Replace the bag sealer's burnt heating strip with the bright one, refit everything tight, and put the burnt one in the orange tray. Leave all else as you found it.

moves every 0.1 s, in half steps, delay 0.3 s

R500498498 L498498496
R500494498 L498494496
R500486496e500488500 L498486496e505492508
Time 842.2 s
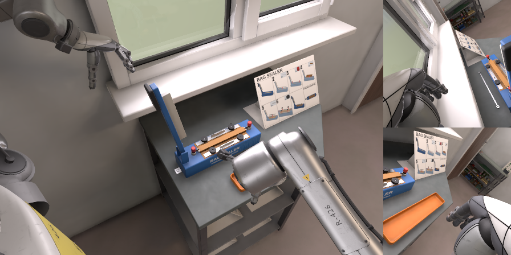C547 R543653336500600500573500568104t509490633i525612635m507613635r489613631e571623247 L439605398500600500427500432104t509510633i525388635m506387635r489387631e334568377

R500472496e500474498 L500472498e505478508
R500458496e500462500 L500458496e505468508
R500450496e500456502 L498448496e507472514
R500448498e500454502 L498448496e505470514
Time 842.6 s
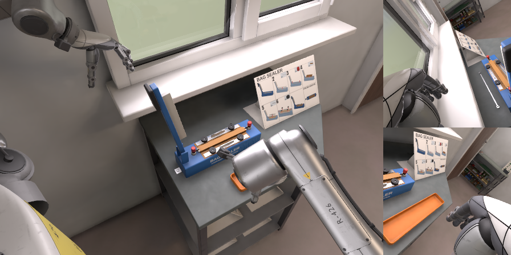C547 R544650336500600500573500568104t509490633i525612635m507613635r489613631e571620247 L439602398500600500427500432104t509510633i525388635m506387635r489387631e335565377

R500450498e500454502 L500452498e505464510
R500458498e500460500 L500458498e504462506
R500460498e500462500 L498458496e503466508
R500458498e500462500 L498456496e503464508
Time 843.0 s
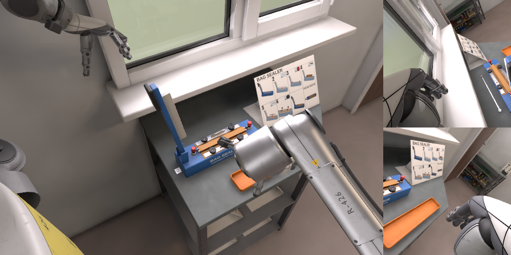C547 R543638336500600500573500568104t509490633i525612635m507613635r489613631e571611247 L439591398500600500427500432104t509510633i525388635m506387635r489387631e335557378

R500452498e500456500 L498454496e505462508
R500454496e500458500 L498456498e505462508
R500456496e500458500 L498454496e505462508
R500458498e500458500 L500456496e502460506
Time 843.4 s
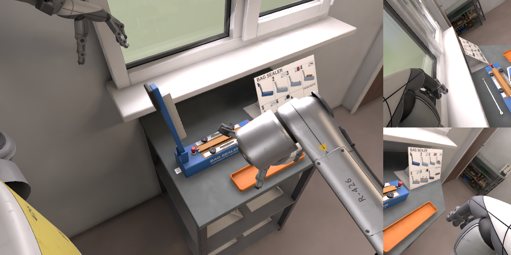C547 R544630336500600500573500568104t509490633i525612635m507613635r489613631e571602247 L439583398500600500427500432104t509510633i525388635m506387635r489387631e335548378

R500458498e500458500 L500458496e502460506
R500456496e500458500 L498458498e502462506
R500462496e500462500 L498462496e502460504
R500472498e498472498 L498472496e500464500
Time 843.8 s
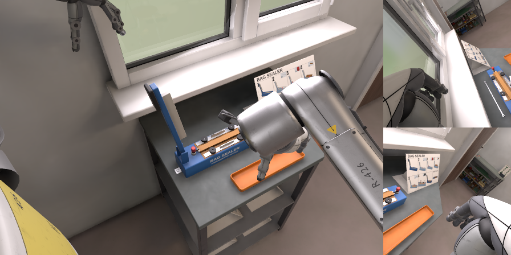C547 R544621336500600500573500568104t509490633i525612635m507613635r489613631e571593247 L439574398500600500427500432104t509510633i525388635m506387635r489387631e335539378

Le502482504
hold
hold
hold
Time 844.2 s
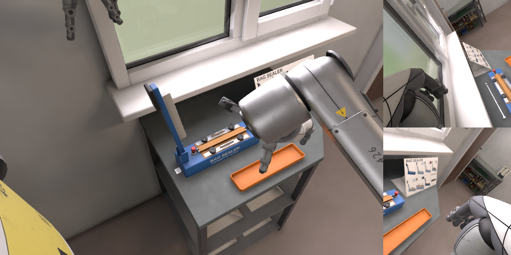C547 R543616336500600500573500568104t509490633i525612635m507613635r489613631e571586247 L439568398500600500427500432104t509510633i525388635m506387635r489387631e334531377

R500496496 L498496496
hold
R498498494500500502500
R492502495500502506500
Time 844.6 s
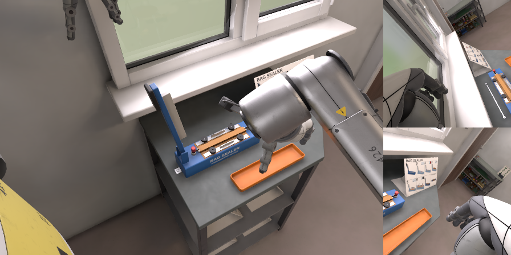C547 R544616336500600500573500568104t509490633i525612635m507613635r489613631e571587247 L439569398500600500427500432104t509510633i525388635m506387635r489387631e334531377

R483508493501502512500
R473514490501504520500e499512492
R465518486502506528500e499512488
R455520485503508536500e499518484
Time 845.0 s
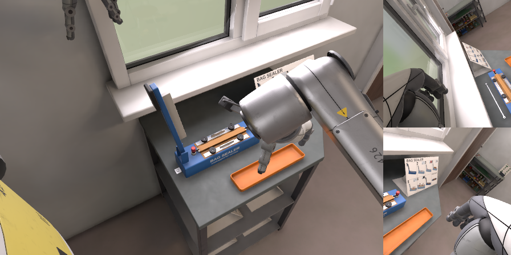C547 R541617335494600500574505567104t509490633i525612635m507613635r489613631e571588247 L439568398500600500427500432104t509510633i525388635m506387635r489387631e334531377

R447520482501512544500e497524484
R436516478498516552500e499526480
R430510475496518560500e494532478
R426502473495524569500e494536470
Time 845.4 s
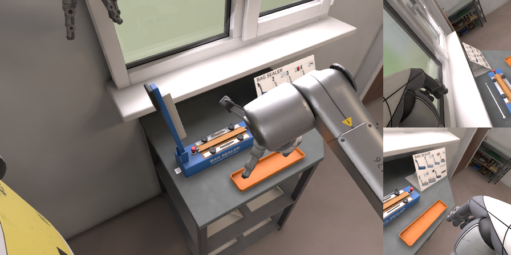C547 R531621333471596502575521563104t509490633i525612635m507613635r489613631e571591244 L439568398500600500427500432104t509510633i525388635m506387635r489387631e334531377

R424492471491528575500e492540468
R424478471486534581500e491540465
R428464473480538588500e489542463
R438450476475542594500e487544459
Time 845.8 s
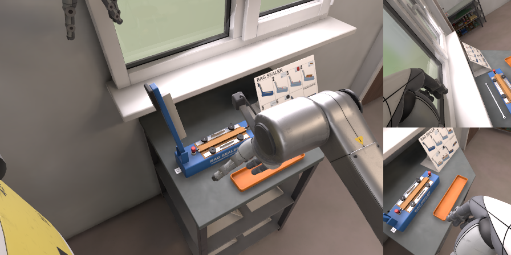C547 R515621328432573507566557549104t509490633i525612635m507613635r489613631e569598238 L439568398500600500427500432104t509510633i525388635m506387635r489387631e334531377

R452436479467544601500e485546455
R473424486459546605500e481546453
R495416492452546610500e479546451
R520410503446546614500e477544454
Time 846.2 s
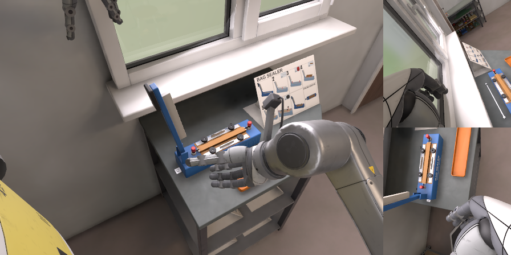C547 R499607324404512527516597515104t509490633i525612635m507613635r489613631e567606230 L439568398500600500427500432104t509510633i525388635m506387635r489387631e334532377

R545408517438548621500e477540456
R571410535433548627500e479532461
R592418556427548631500e486522475
R601434573427546629500e493512490
